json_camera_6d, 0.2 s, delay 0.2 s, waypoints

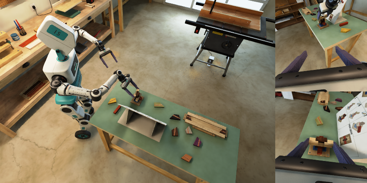R -21 10 1540, 63 68 38, -43 71 -55, 95. L -280 -300 1710, 53 83 13, -72 53 -44, 118. Base. Camera 1349, 3 -60 -80
{"right": {"position": [-0.021, 0.010, 1.540], "rotation": [0.644, -0.183, -0.743, -0.433, 0.713, -0.551], "gripper": 0.095}, "left": {"position": [-0.280, -0.300, 1.710], "rotation": [0.434, -0.138, -0.890, -0.725, 0.533, -0.436], "gripper": 0.118}, "base": [0.000, 0.000, 0.000]}

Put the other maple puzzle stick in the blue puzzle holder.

{"right": {"position": [-0.021, 0.023, 1.556], "rotation": [0.642, -0.182, -0.744, -0.431, 0.717, -0.548], "gripper": 0.085}, "left": {"position": [-0.280, -0.300, 1.710], "rotation": [0.434, -0.138, -0.890, -0.725, 0.533, -0.437], "gripper": 0.118}, "base": [0.000, 0.000, 0.000]}
